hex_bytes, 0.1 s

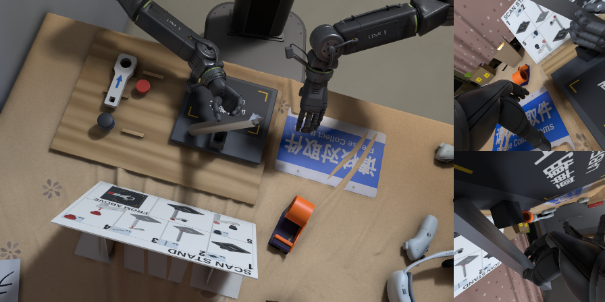R 83 1021 397, -18 -39 -90, 89 34 -32, 15, tips 5 25 104, 20 50 105, 3 55 106, -10 44 100, -24 47 92. L 287 1047 447, 0 100 0, 8 0 100, 81, tips 13 10 103, 18 -89 104, 3 -90 105, -11 -90 102, -24 -88 86. Base. Camera 1164, 9 95 30, 100 -9 0

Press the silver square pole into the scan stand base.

8028067F8800800800FFE8008008008008008008008008008008008008008008007FF8067FC800800800000800800800800800800800800800800800800800800800800800800
